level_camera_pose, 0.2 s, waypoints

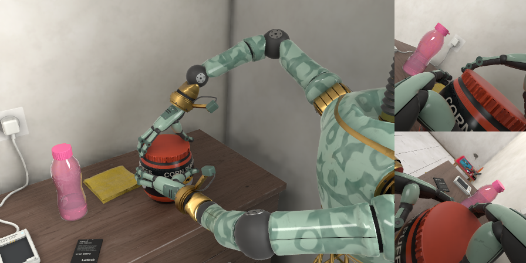R -79 464 796, 0 100 0, -88 0 -47, 81, tips 13 -31 89, 19 107 94, 3 103 97. L -75 496 761, -2 7 100, 100 0 2, 81, tips 13 32 89, 18 -110 89, 4 -111 91. Camera 599, 0 46 89, 100 0 0
R480616449500600500412500453081t500500500i500500500m500500500 L481624440498507600600500502081t500500500i500500500m500500500

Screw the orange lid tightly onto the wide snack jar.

R480618449499600499412498453081t501501501i501485507m500484505
